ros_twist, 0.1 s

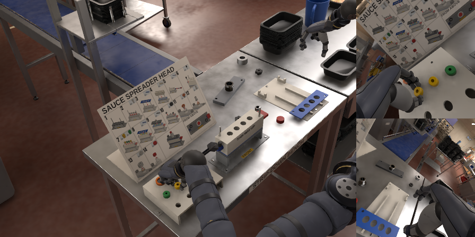R 459 -341 246, 0 0 -100, 100 -8 0, 70, tips 15 4 125, 24 89 126, 6 89 126, -10 41 66, -21 39 60. L 535 366 65, 0 0 -100, -100 6 0, 19, tips 15 -29 124, 24 -62 126, 7 -63 126, -10 -40 66, -21 -39 59. Base. Camera -92 907 1070, 56 -51 -66, -73 -68 -9

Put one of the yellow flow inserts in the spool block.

right_twist: {linear: {x: 0.000, y: 0.000, z: 0.000}, angular: {x: 0.00, y: 0.00, z: 0.00}}
right_gripper: {position: 0.071}
right_thumb: {thumb_x: 0.000, thumb_y: 0.000, thumb_z: 0.000}
right_index: {index_x: 0.000, index_y: 0.000, index_z: 0.000}
right_middle: {middle_x: 0.000, middle_y: 0.000, middle_z: 0.000}
right_ring: {ring_x: 0.000, ring_y: 0.000, ring_z: 0.000}
right_little: {little_x: 0.000, little_y: 0.000, little_z: 0.000}
left_twist: {linear: {x: 0.001, y: 0.000, z: 0.085}, angular: {x: 0.00, y: 0.00, z: 0.00}}
left_gripper: {position: 0.003}
left_thumb: {thumb_x: 0.000, thumb_y: -0.009, thumb_z: -0.001}
left_index: {index_x: 0.000, index_y: 0.000, index_z: 0.000}
left_middle: {middle_x: 0.000, middle_y: 0.000, middle_z: 0.000}
left_ring: {ring_x: 0.000, ring_y: 0.000, ring_z: 0.000}
left_little: {little_x: 0.000, little_y: 0.000, little_z: 0.000}
cmd_vel: {linear: {x: 0.000, y: 0.000}, angular: {z: 0.00}}
